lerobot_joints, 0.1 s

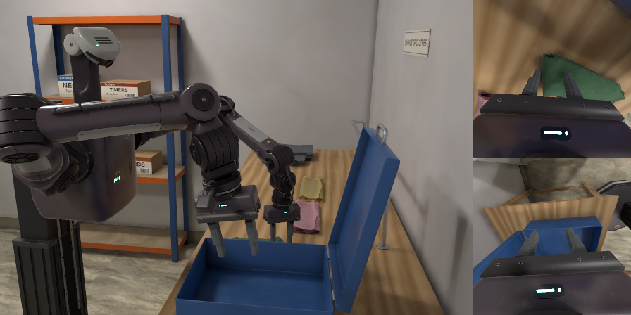R joints 143 55 -131 99 -78 28 41, 512 -310 292, 17 13 -98, -98 3 -17, 54. L joints 101 38 -125 81 -64 12 68, 550 270 37, 0 0 -100, -90 -43 0, 45. Torso joints 685. Base. Camera 650 -1049 674, -18 95 -26, 98 19 0
{"right_j1.pos": 143.1, "right_j2.pos": 55.5, "right_j3.pos": -130.6, "right_j4.pos": 99.3, "right_j5.pos": -77.7, "right_j6.pos": 27.8, "right_j7.pos": 40.7, "right_grip.pos": 49, "left_j1.pos": 100.7, "left_j2.pos": 38.2, "left_j3.pos": -124.5, "left_j4.pos": 80.6, "left_j5.pos": -63.5, "left_j6.pos": 12.4, "left_j7.pos": 68.4, "left_grip.pos": 41, "t1.pos": 684.6, "forward.pos": 0.0, "left.pos": 0.0, "turn_left.pos": 0.0}

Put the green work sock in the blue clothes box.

{"right_j1.pos": 143.1, "right_j2.pos": 55.5, "right_j3.pos": -130.6, "right_j4.pos": 99.3, "right_j5.pos": -77.7, "right_j6.pos": 27.8, "right_j7.pos": 40.7, "right_grip.pos": 49, "left_j1.pos": 100.1, "left_j2.pos": 38.0, "left_j3.pos": -124.5, "left_j4.pos": 80.1, "left_j5.pos": -63.1, "left_j6.pos": 12.2, "left_j7.pos": 68.3, "left_grip.pos": 41, "t1.pos": 684.6, "forward.pos": 0.0, "left.pos": 0.0, "turn_left.pos": 0.0}
